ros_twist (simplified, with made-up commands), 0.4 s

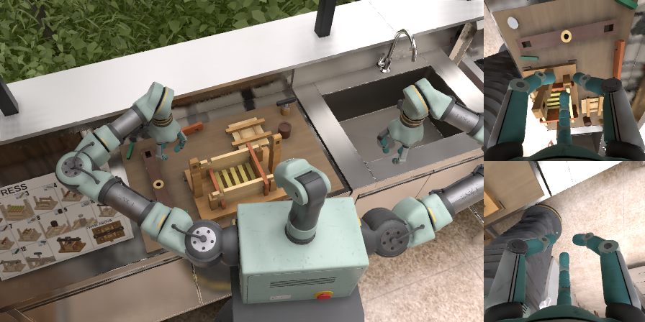R 328 -344 306, -1 0 -100, -60 -80 0, 31, tips 0 -24 146, 20 12 146, -20 11 146. L 434 331 244, 3 2 -100, 79 61 3, 33, tips 0 24 147, 21 -12 147, -21 -12 147. Base. Camera -394 163 1352, 57 -4 -82, -7 -100 0

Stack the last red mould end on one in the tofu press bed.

right_twist: {linear: {x: 0.000, y: 0.000, z: 0.000}, angular: {x: 0.00, y: 0.00, z: 0.00}}
right_gripper: {position: 0.031}
right_thumb: {thumb_x: 0.000, thumb_y: 0.000, thumb_z: 0.000}
right_index: {index_x: 0.000, index_y: 0.000, index_z: 0.000}
right_middle: {middle_x: 0.000, middle_y: 0.000, middle_z: 0.000}
left_twist: {linear: {x: 0.186, y: -0.013, z: -0.134}, angular: {x: 0.03, y: -0.07, z: -0.24}}
left_gripper: {position: 0.033}
left_thumb: {thumb_x: 0.000, thumb_y: 0.000, thumb_z: 0.000}
left_index: {index_x: 0.000, index_y: 0.000, index_z: 0.000}
left_middle: {middle_x: 0.000, middle_y: 0.000, middle_z: 0.000}
cmd_vel: {linear: {x: 0.000, y: 0.000}, angular: {z: 0.000}}
